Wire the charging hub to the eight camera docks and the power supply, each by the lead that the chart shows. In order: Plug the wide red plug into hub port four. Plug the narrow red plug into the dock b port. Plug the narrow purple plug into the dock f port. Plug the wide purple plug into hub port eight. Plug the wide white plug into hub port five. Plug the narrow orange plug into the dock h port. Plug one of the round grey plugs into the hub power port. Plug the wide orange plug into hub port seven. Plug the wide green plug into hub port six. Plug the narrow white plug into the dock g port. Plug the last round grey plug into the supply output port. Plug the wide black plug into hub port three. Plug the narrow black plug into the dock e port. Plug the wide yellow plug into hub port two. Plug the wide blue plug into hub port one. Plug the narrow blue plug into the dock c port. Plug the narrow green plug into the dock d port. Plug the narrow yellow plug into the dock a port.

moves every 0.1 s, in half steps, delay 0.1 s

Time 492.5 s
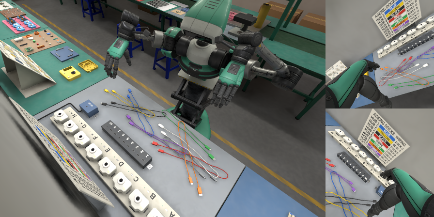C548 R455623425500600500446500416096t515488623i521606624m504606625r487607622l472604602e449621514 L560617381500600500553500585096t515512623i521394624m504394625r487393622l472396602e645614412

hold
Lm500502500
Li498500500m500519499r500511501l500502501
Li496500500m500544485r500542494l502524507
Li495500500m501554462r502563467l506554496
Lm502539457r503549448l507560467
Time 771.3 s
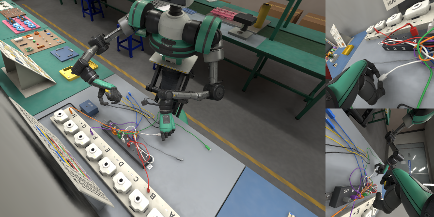C548 R443656396518573434597498524013t517527606i517567608m506544575r490540566l478539560e407636500 L509691379500600499491501600002t518465606i519442608m507455563r490457556l478458551e584664440

L558490488500512500500e561480503
L558492480500512500500e561476501
L556494477500514500500
L554496477500514500500
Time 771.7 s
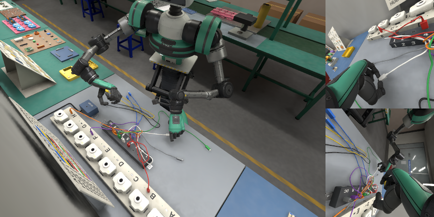C548 R443656396518573434597498524013t517527606i517567608m506544575r490540566l478539560e407636500 L519689376500600499498501600002t518465606i519442608m507455563r490457556l478458551e594661440

L550496478500512500500
L539496482500508500500
L525498487500506500500
L513500495
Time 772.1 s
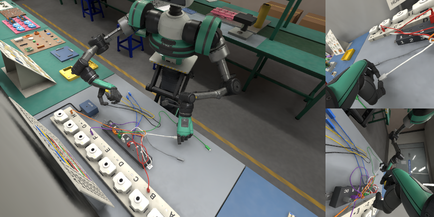C548 R443657396518573434597498524013t517527606i517567608m506544575r490540566l478539560e407636500 L529688372500600499507501600002t519465606i519442608m507455563r490457556l478458551e603657441

hold
hold
hold
hold
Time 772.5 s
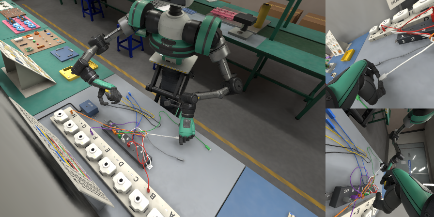C548 R443657396518573434597498524013t517527606i517567608m506544575r490540566l478539560e407636500 L530689372500600499508501600002t519465606i519442608m507455563r490457556l478458551e604656441

L502500498
L500498498502500500500
L492494498503504505500
L482488498506512511500
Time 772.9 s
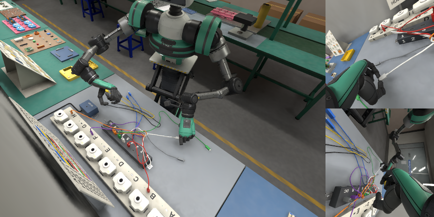C548 R443657396518573434597498524013t517527606i517567608m506544575r490540566l478539560e407636500 L530688372500600500508500600002t519465606i519442608m507455563r490457556l478458551e604656441

L464478498512522521500
R504498499 L449470497517530528500
R514498493500496500500 L439466497520534533500
R530496482498492500500 L438468495521538535500
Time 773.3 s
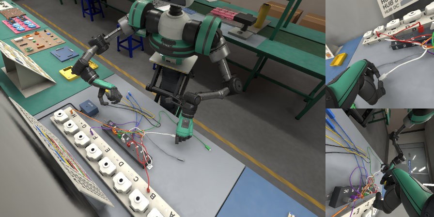C548 R444656396518573434597498524013t517527606i517567608m506544575r490540566l478539560e407636500 L523685372489599508521495598002t519465606i518442608m507455563r490457556l478458551e603656439

R556494467497488497500 L440474493523540538500t501483491i504517488
R579490456497484497500 L442480492523540538500
R595488447496482499500 L447484491521538537500
R600488446494480499500 L449484491521538537500
